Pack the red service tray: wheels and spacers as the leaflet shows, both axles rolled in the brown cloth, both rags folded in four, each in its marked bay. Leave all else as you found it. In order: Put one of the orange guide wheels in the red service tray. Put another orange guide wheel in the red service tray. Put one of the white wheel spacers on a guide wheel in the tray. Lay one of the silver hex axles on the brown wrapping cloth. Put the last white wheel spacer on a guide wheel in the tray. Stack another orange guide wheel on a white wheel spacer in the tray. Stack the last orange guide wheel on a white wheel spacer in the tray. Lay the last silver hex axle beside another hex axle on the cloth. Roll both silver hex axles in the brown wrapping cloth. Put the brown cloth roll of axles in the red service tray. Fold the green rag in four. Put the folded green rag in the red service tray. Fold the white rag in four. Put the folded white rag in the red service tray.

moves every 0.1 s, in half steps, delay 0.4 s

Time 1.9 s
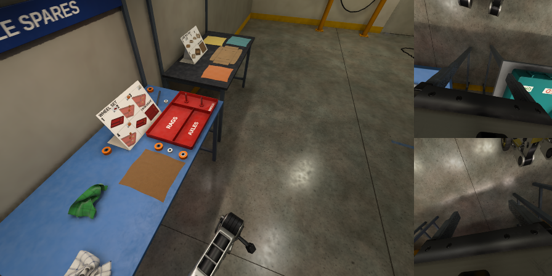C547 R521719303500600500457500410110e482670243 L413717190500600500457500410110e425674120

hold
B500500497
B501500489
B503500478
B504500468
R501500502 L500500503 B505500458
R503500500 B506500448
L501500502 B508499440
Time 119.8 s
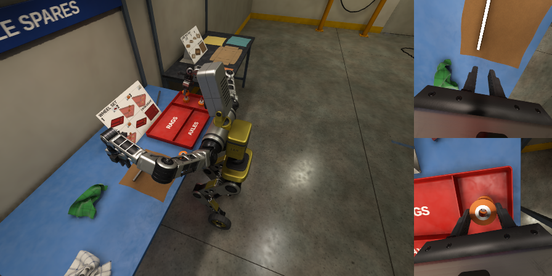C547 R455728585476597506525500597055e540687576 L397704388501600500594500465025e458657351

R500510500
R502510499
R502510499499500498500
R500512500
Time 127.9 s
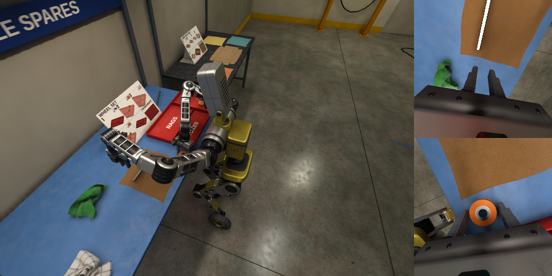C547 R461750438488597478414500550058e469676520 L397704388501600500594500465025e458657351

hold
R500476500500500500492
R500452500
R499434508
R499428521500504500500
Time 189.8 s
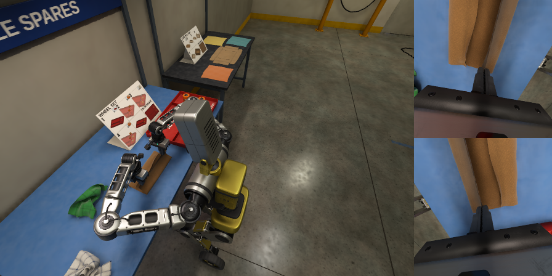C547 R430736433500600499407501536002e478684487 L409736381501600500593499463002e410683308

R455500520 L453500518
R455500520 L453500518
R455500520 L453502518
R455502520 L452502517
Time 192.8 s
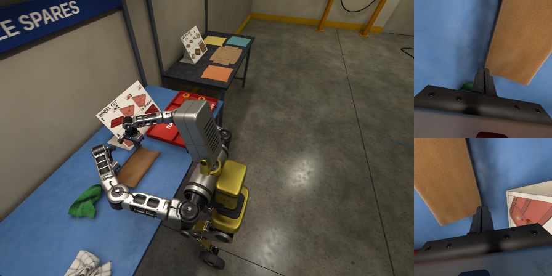C547 R387743449500600500407500536002e457690465 L366743398501600500593499464002e408690340

R498508504 L497508500
hold
hold
hold
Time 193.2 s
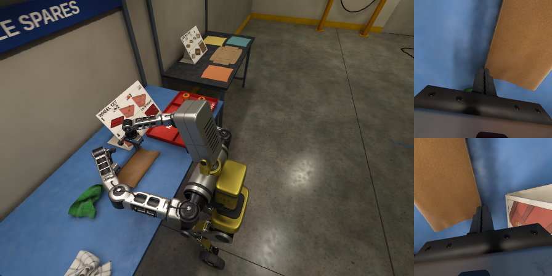C547 R385748450500600500407500536002e456693463 L364748399500600500593500464002e408692341

R495500504501500502510 L496500501501500502510
R491500505502500503500 L491502502502500506500
R485502507503500508500 L485502504503500510500
R481500505504500512500 L483500508504500512500
R482496506504500512500 L482496509506500511500
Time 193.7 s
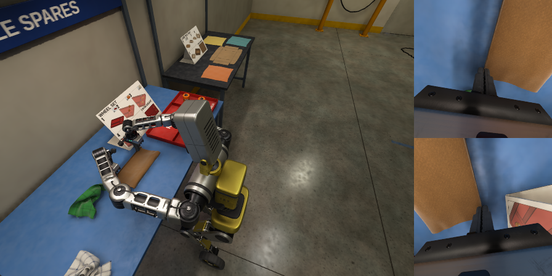C547 R385749450500600500407500536002e456693463 L364749399500600500593500464002e408693342

R486492505504500512500 L485492507506500511500
R489488506505500509500 L490486503503500510500
R492484503502500506500 L492484503503500508500
R494486499501500504500 L494488502
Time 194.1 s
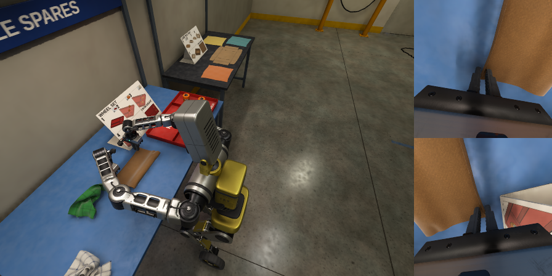C547 R382749451495600502407494536012e456693463 L361749400494600502593506464012e408693341

R496490501501500504500 L496492501500500503500
L498494501500500503500
L501498502
hold
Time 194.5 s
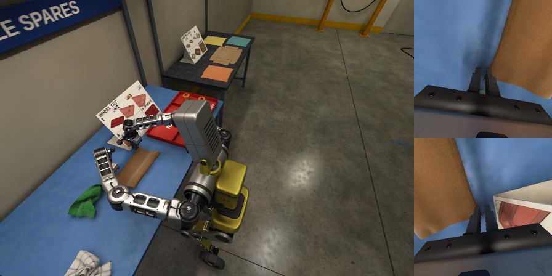C547 R379746452488599505408487536012e457692464 L359746401487599505592514464012e408691339

hold
R507488492500500497540 L505484491500500497519
R514476482499500496540 L514468482498500494500
R519464473499500496535 L521452471497500492500
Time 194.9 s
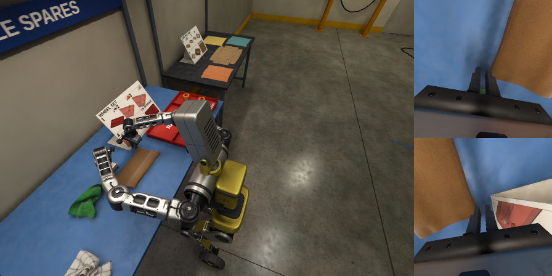C547 R379745452486599505408485536012e457691465 L358745401485599505592516464012e408691339

R526460468498502494500 L529450462498500491500
R529468460498500494500 L535460450500500493500
R530480454498500494500 L540478441498500494500
R531494448498500494500 L545488437496500495500e504484426
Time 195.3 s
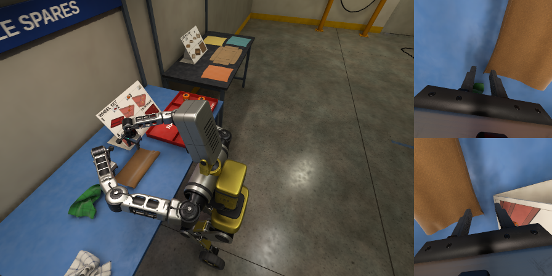C547 R381742450488599505408487536053e457690465 L360740398488599504592513464031e408689337

R533502444498500494500 L547490436498500494500
R534504443498500494500 L546492435498500494500
R533504444496500495500 L546492435498500494500
R533504444496500495500 L547492433498500494500
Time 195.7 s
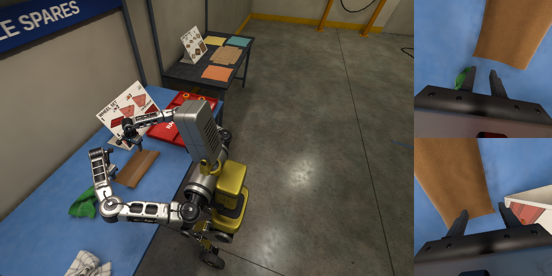C547 R387736441492600504407491537068e458686465 L368733387493600503593508464031e408684324

R534506443498500494500 L547492433498500494500
R534506443 L546492435498500494500
R533504447498500497500 L542492437498500494500
R525502458496500495500e493494488 L535494450
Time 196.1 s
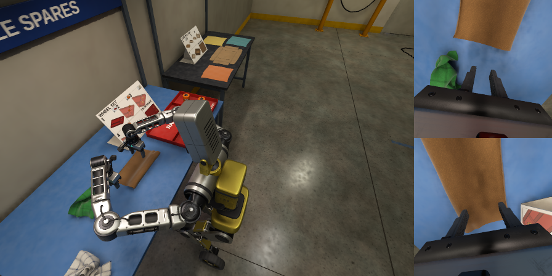C547 R394737429496600502407495537068e458685465 L378731373496600502593505464031e410683308

R517502469 L524496466498500497500
R509502485 L512498483
hold
hold
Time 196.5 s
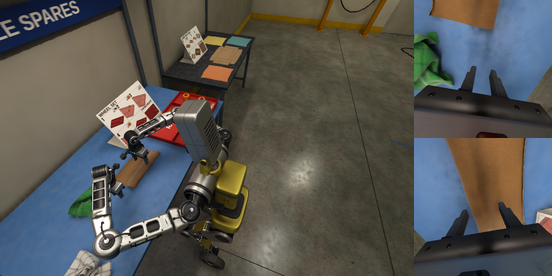C547 R402737417499600501407499537068e457685464 L388729359499600501593501464031e415684293

hold
R500508500
R500514500
R498522501
R500526503
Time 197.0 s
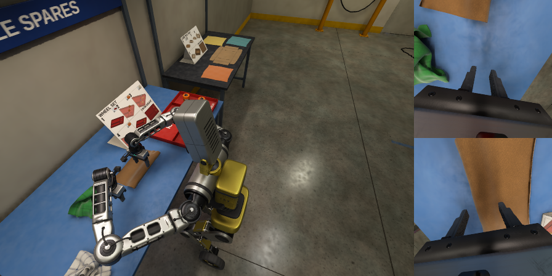C547 R404738414500600500407500537068e457684462 L390729355500600500593500464031e417684289

R501530502
R500530500
R500528500
R500526500
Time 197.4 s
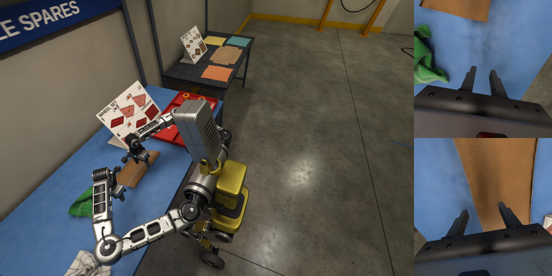C547 R403741414500600500407500537068e457686463 L390729355500600500593500464031e417684289

R500522500
R500516500
hold
R500502500
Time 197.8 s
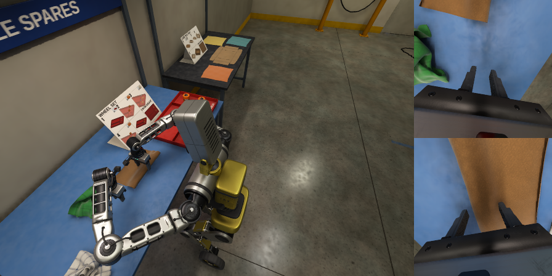C547 R404746414500600500407500537068e456689463 L390729356500600500593500464031e417684289

hold
hold
R500500500500500500495
hold
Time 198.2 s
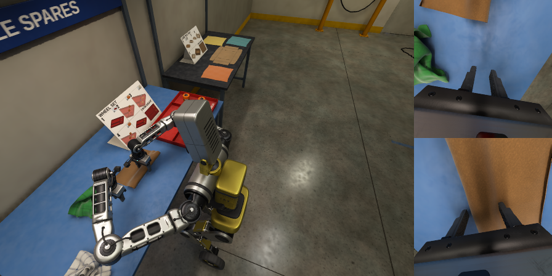C547 R404751414500600500407500537068e456691463 L390729356500600500593500464031e417684289

R500500500500500500495
hold
R500500500500500500495
hold
R500500500500500500495
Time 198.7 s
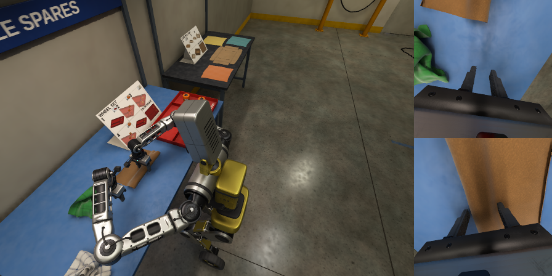C547 R404751414500600500407500537063e456691463 L390729356500600500593500464031e417684289

hold
R502500499500500500495
hold
R500500500499500498495
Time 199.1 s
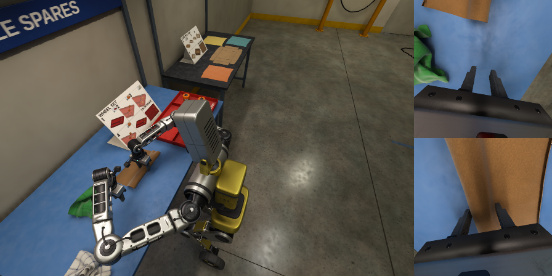C547 R404751414500600500407500537053e456691463 L390729356500600500593500464031e417684289

hold
R500502500500500500495
hold
hold
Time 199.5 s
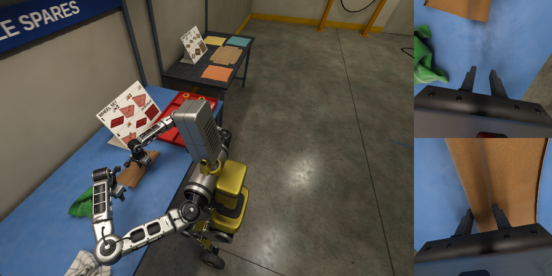C547 R404751414500600500407500537043e456690463 L390729356500600500593500464031e417684289

hold
R500500500500500500495
hold
hold
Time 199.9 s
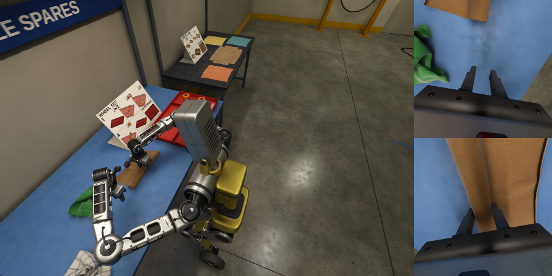C547 R404751414500600500407500537039e456691463 L390729356500600500593500464031e417684289

hold
hold
R500492500
R500480500
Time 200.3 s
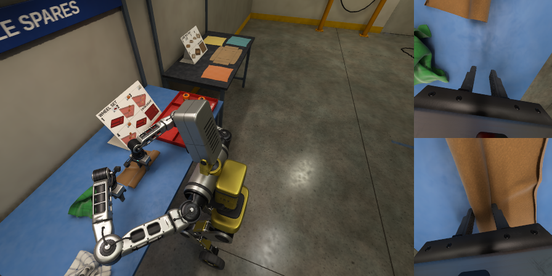C547 R404750414500600500407500537039e456691463 L390729356500600500593500464031e417684289

R503468500500498500505
R503458500500498500505
R506458498500500500505
R508462497500500500505
R509464495500500500505
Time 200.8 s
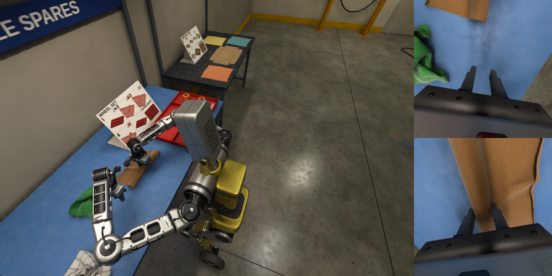C547 R404748414501600500407501537036e456690463 L390729356501600500593500464031e417684289

R508478497500500500505
R504494499500500500505
R500500500500500500505
R500500500500500500505
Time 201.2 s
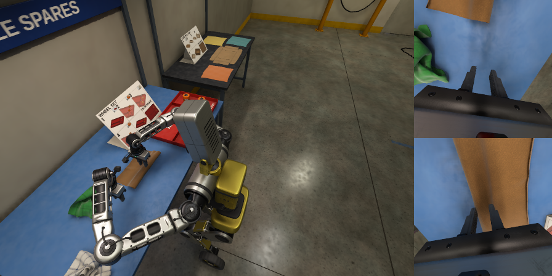C547 R405739414500600500407500536024e457685464 L390729356500600500593500464031e417684289

R500500500500500500505
R500500500500500500505
R500500500500500500505
R500500500500500500505
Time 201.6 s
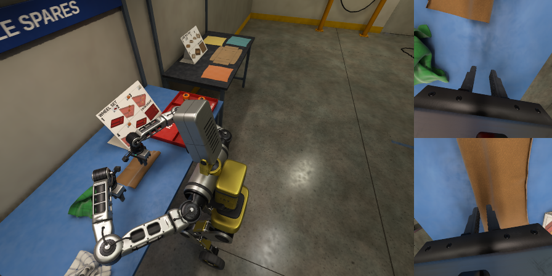C547 R406737413500600500407500536014e458684464 L390729356500600500593500464031e417684289

R500500500500500500505
R500502500500500500540
R497506500500500500540
R494514502500500500540
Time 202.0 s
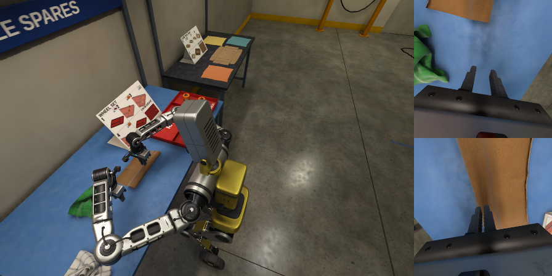C547 R406737413500600500407500536004e458684464 L390729356500600500593500464031e417684289

R492520503500500500525
R494526502
R496528501
R498530501
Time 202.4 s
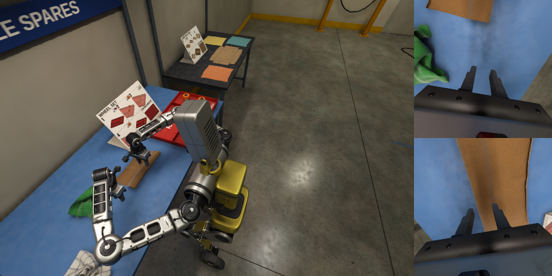C547 R405738413500600500407500536042e457684464 L390729356500600500593500464031e417684289

R500530500
R500528500
R500522500
R500514500
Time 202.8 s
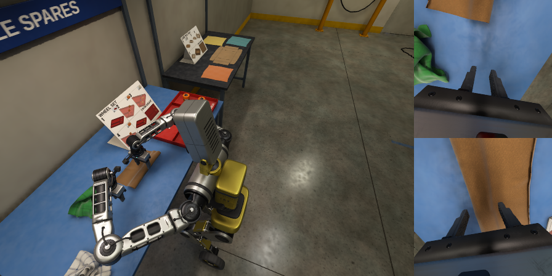C547 R404744414500600500407500536067e457687463 L390729356500600500593500464031e417684289

R500506500
R500502500
hold
hold
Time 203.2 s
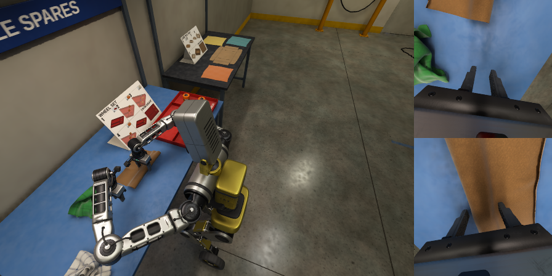C547 R404749414500600500407500536067e456690464 L390729356500600500593500464031e417684289

R500502500
R500504500500502500500
R500508500
R500508500
R500508500
R500508500
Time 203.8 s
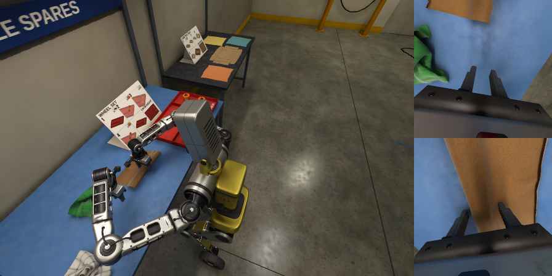C547 R404750414500600500407500536067e456690464 L390729356500600500593500464031e417684289

hold
R500506500
R500500500
hold
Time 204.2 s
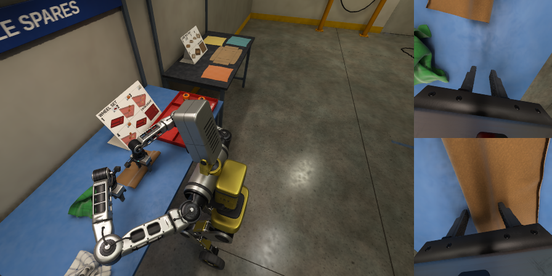C547 R404751414500600500407500537067e456691464 L390729356500600500593500464031e417684289

hold
hold
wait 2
R500500500500500500460
R500500500500500500460
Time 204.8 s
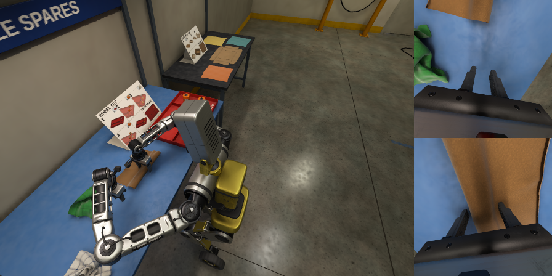C547 R404751414500600500407500537067e456691464 L390729356500600500593500464031e417684289

R502502499500500500460
R502502499500500500490
R500504500499500498490
R500504500499500498490
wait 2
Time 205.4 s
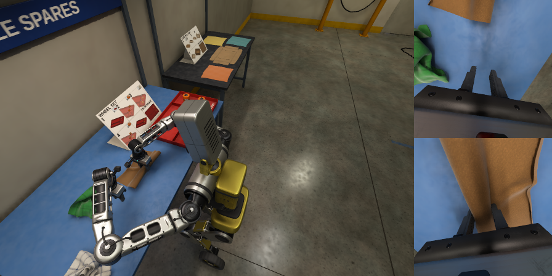C547 R404751414500600500407499537037e456691464 L390729356500600500593500464031e417684289

hold
R500502500500500500500
hold
hold
R498500501
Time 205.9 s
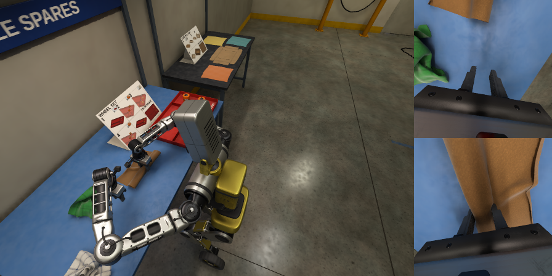C547 R404751414500600500407500537036e456691464 L391729356500600500593500464031e417684289

R498498501
R500494500
R500490500
R498486501
R498482501
R500482500
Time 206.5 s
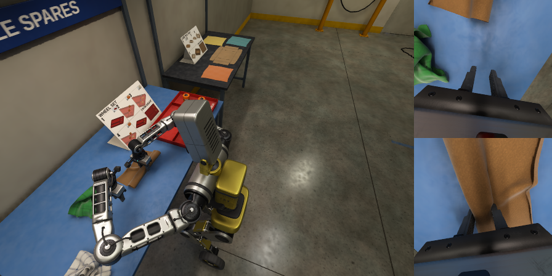C547 R404751414500600500407500537036e456691464 L390729356500600500593500464031e417684289

R500484500500498500500
R500482500
R499484498
hold
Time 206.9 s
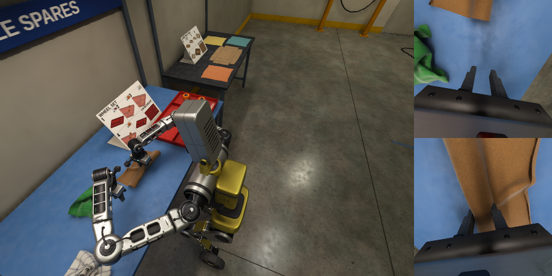C547 R404749414500600500407500537036e456690464 L390729356501600500593500464031e417684289

hold
hold
hold
hold
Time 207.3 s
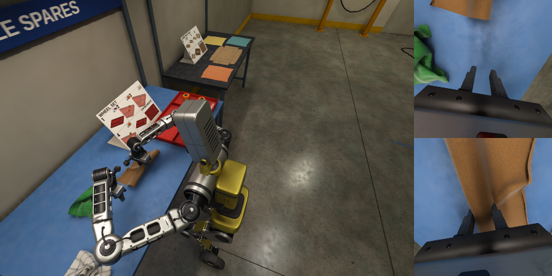C547 R404747414500600500407500536036e456689464 L390729356500600500593500464031e417684289

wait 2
R503488500501500502500
R503478500502500506500
R502470499503500508500
R503466498503500508500
R506464498503500508500
R509464498502500509500
R509466498502502509500
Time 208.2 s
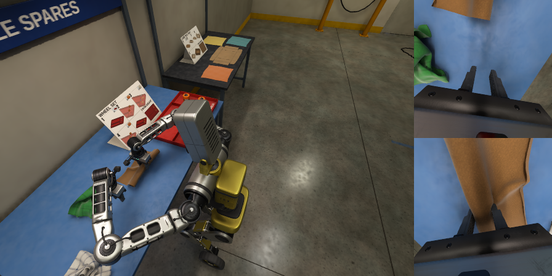C547 R404745414498600501407498536036e457688464 L390729356501600500593500464031e417684289

R509468495503500508500
R512468493505500506500
R515466493502500506500
R516468495502500506500
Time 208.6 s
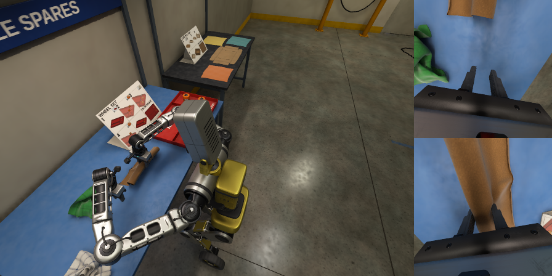C547 R405739414492600503407492536036e458684465 L390729356501600500593500464031e417684289

R516468495503500508500
R515470493503500508500
R517470492503500508500
R520474493502500506500
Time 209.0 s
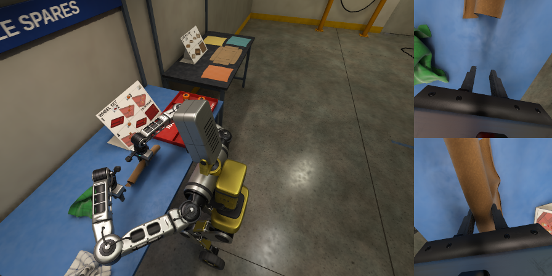C547 R408733413487599505408486536036e460680466 L390729355501600500593500464031e417684289

R522476493501500504500
R524476492
R525478490502500503500
R525478490
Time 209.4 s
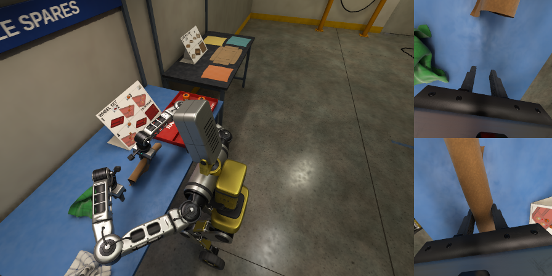C547 R411727411482598507409480536036e462676467 L390729356501600500593500464031e417684289

R525480490501500504500
R520484493
R514488495501500502500
R508490497
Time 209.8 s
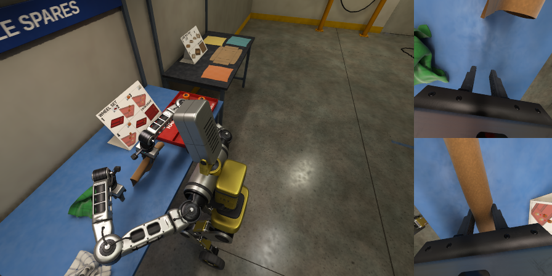C547 R416723410479597508409478536036e463673468 L390729356501600500593500464031e417684289

hold
hold
R500496500
hold
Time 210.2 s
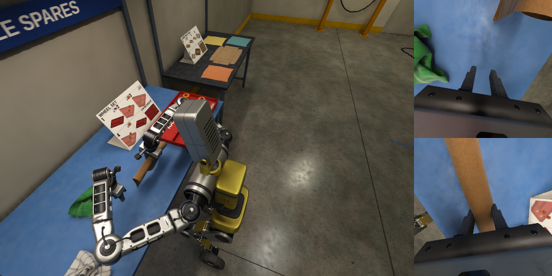C547 R420720408477597509410475536036e464671468 L390729356501600500593500464031e417684289

hold
hold
hold
hold
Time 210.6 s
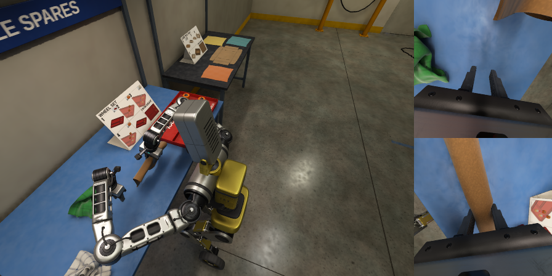C547 R421720408477597509410475535036e464671468 L390729356501600500593500464031e417684289

hold
hold
hold
hold
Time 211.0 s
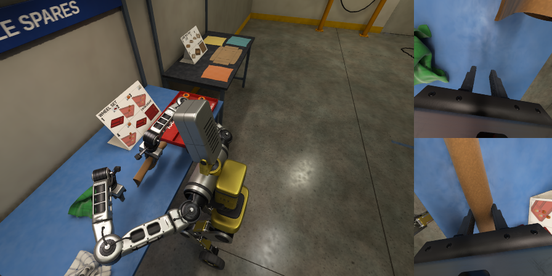C547 R421720408477597509410475536036e464671468 L390729356500600500593500464031e417684289

hold
R496500501
R492508503499500498500
R488514504498500497500
R486518505498498497500
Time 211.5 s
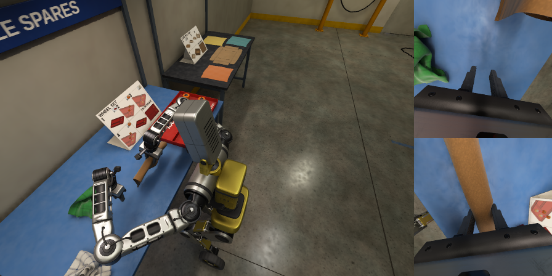C547 R421720408477597509410475535036e464671468 L390729356500600500593500464031e417684289

R484518505499498496500
R480516507499500496500
R478512507498500497500
R478512507498500497500
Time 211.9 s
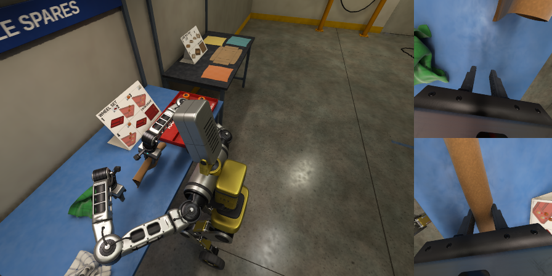C547 R419723409479597508409477536036e464673468 L390729356500600500593500464031e417684289

R477510510
R477510510500500497500
R476510508499500496500
R478510507498500497500
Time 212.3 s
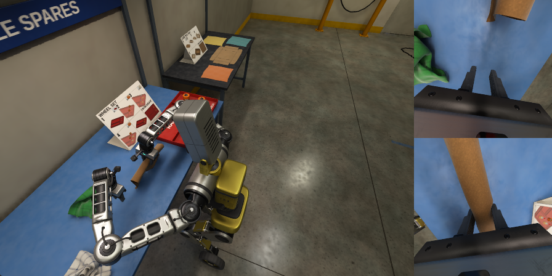C547 R414728410482598506408481535036e462676468 L390729356500600500593500464031e417684289

R478512507498500497500
R479512509498500497500
R479512509499500496500
R479514509499500496500
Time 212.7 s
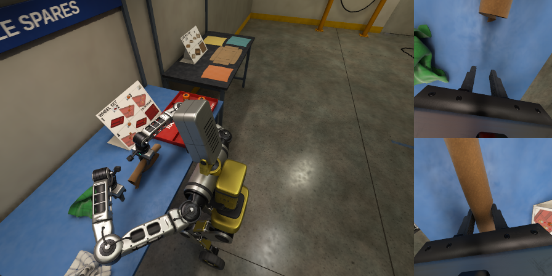C547 R409731412485599506408484536036e461679467 L390729356500600500593500464031e417684289

R479514506
R479514506498500497500
R479512509
R479514509499500496500
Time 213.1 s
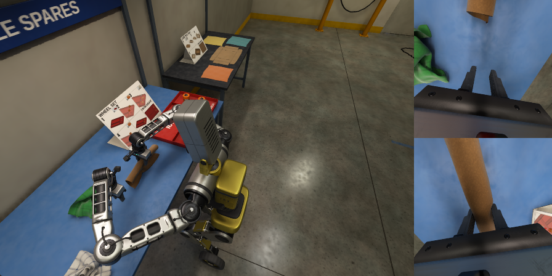C547 R404735414489599504407488536036e459682465 L390729356500600500593500464031e417684289

R480514507498500494500
R482516506498500494500
R482516506498500494500
R482516506498500494500
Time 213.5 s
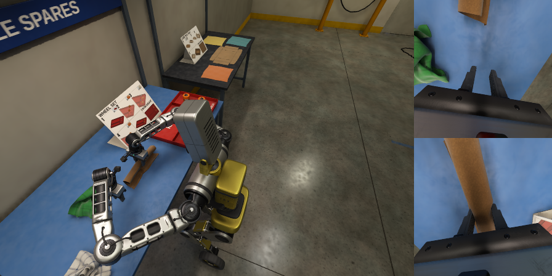C547 R399739416491600503407491536036e457685463 L390729356500600500593500464031e417684289

R482516506498502494500
R484518505499500496500
R488512504499500498500
R492508503
